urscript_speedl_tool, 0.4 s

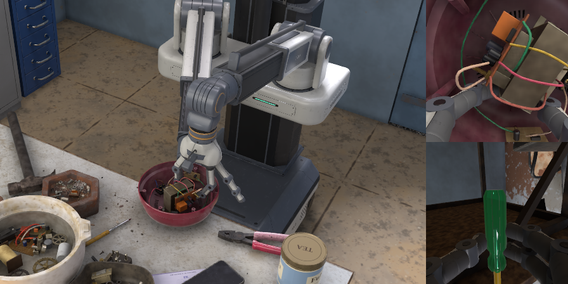R 18 1086 1080, 8 -1 -100, 100 1 8, 14, tips 0 -17 145, 12 15 146, -12 13 145. L 22 938 1075, -2 100 -2, -90 -1 43, 84, tips 0 48 151, 12 -4 145, -12 -102 130. Camera 1753, 4 60 80, 100 -6 0

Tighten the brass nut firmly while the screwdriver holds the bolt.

speedl(in_tool([0.000, 0.000, 0.000, 0.00, 0.00, 0.00]), a=5) # right
rq_move(254) # right
set_thumb([0.000, 0.000, 0.000]) # right
set_index([0.000, 0.000, 0.000]) # right
set_middle([0.000, 0.000, 0.000]) # right
speedl(in_tool([0.000, 0.000, 0.000, 0.00, 0.00, 0.00]), a=5) # left
rq_move(55) # left
set_thumb([0.000, 0.012, -0.003]) # left
set_index([0.000, -0.002, 0.001]) # left
set_middle([0.000, 0.000, 0.000]) # left
